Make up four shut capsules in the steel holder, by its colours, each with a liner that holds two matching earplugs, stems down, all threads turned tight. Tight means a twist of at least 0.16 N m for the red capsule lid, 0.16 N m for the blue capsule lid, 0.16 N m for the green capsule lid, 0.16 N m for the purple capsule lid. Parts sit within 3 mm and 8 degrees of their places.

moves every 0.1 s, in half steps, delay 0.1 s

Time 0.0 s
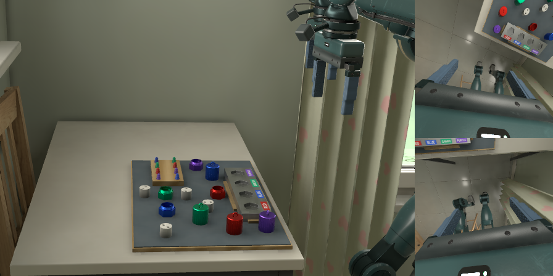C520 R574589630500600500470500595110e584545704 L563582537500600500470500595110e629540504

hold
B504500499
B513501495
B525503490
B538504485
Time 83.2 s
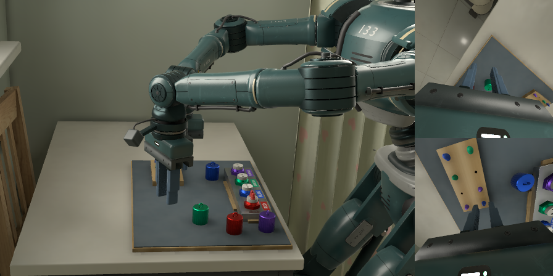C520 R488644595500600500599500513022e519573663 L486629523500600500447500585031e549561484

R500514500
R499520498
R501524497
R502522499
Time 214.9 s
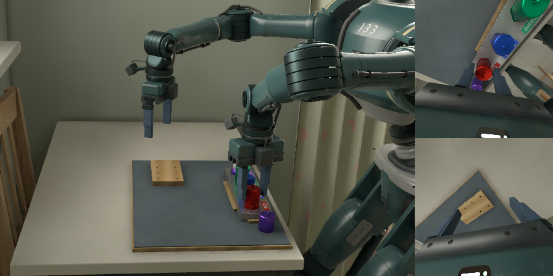C520 R474630623500600500531500595110e524570680 L530642558500600500582500558041e545557491

L500498500499388498500
L500502500499386498500
L500500500500386500500
L500500500500386500500e501504497
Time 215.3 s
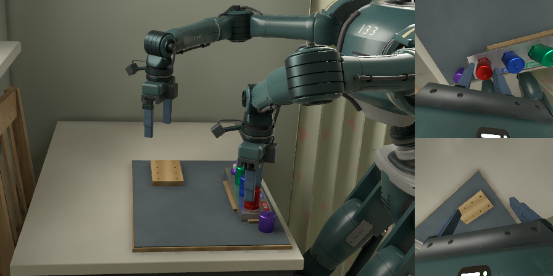C520 R474629623500600500531500595110e524569680 L530642558500600500525500597041e545559490

L500500500500386500500
L500500500500386500500
L500502500500386500500
L500500500500386500500e503510496
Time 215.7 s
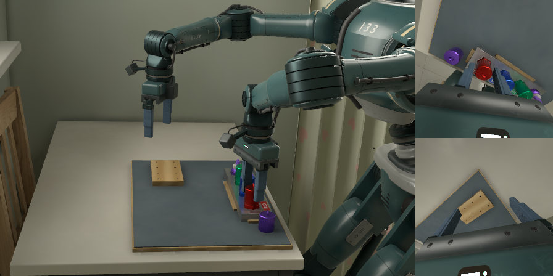C520 R474630623500600500531500595110e524569680 L530642558500600500446500584041e545560489

L500500500500386500500
L500498500500388500500
L500500500500386500500e502510495
L500502500500386500500
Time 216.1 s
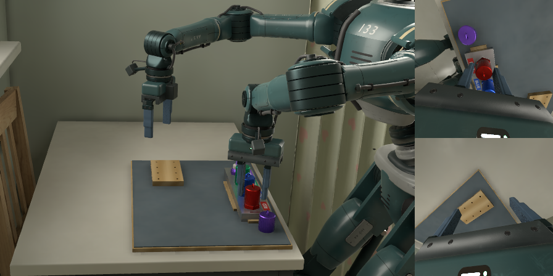C520 R474630623500600500531500595110e524569680 L530642558500600500402500518041e546563489

L500500500500386500500e503510496
L500500500500386500500
L500500500500386500500e503510496
L500500500500386500500
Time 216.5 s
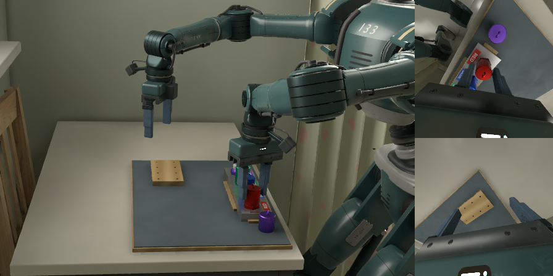C520 R474630623500600500531500595110e524569680 L530642558500600500426500433041e546566488

L500500500500386500500e502510499
L501500502500386500500
L500500500500394500474
L500500500500432500500
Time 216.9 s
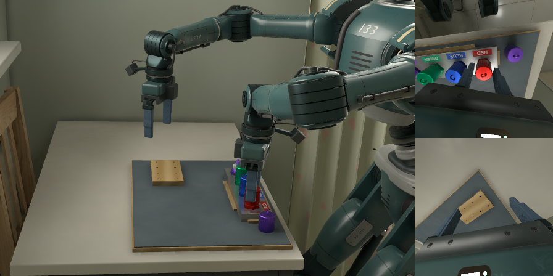C520 R474630623500600500531500595110e524569680 L530642558500600500497500400041e547568487

L500500500500480500500
L500500500500540500500e498490501
L500500500500586500500
L500502500500608500500
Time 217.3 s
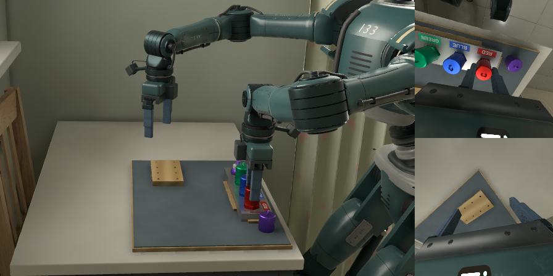C520 R474630623500600500531500595110e524569680 L530642558500600500506500400033e547568487

L500502500500614500500
L500502500500612500500e496484505
L500502500500612500500
L500502500500612500500
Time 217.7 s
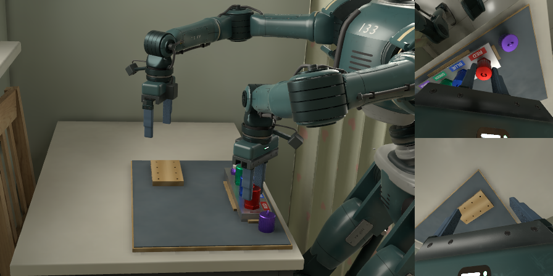C520 R474630623500600500531500595110e524569680 L530642558500600500434500425033e546565488

L500502500500612500500
L500502500500612500500
L500502500500612500500e497484504
L500502500500612500500
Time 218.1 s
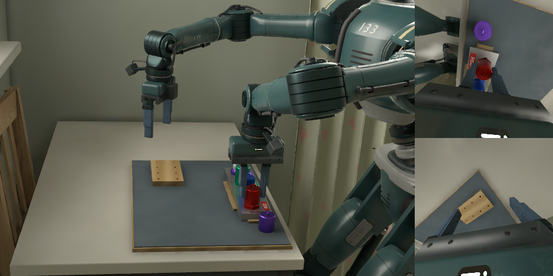C520 R474630623500600500531500595110e524569680 L530642558500600500400500496033e546563488

L500502500500612500500
L500502500500612500500
L500502500500614500500
L500502500500612500500e497488504
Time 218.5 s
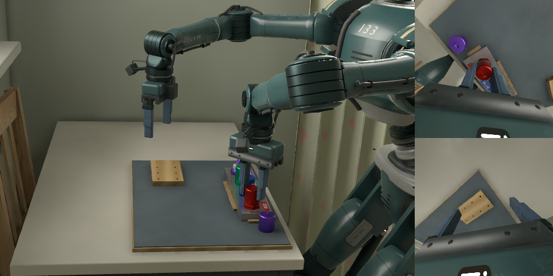C520 R474630623500600500531500595110e524569680 L530642558500600500435500576033e545561489

L500502500500612500500
L500502500500612500500
L500502500500610500500
L500502500500596500500
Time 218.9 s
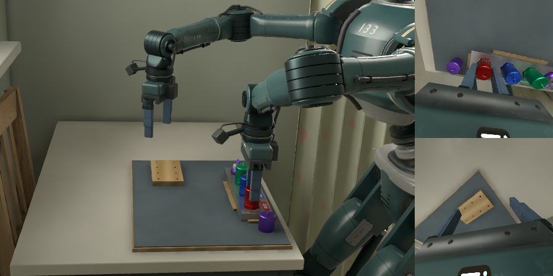C520 R474630623500600500531500595110e524569680 L530642558500600500499500600033e545559490

L500502500500580500500e497488504
L500502500500562500500
L500502500500550500500
L500500500500530500500
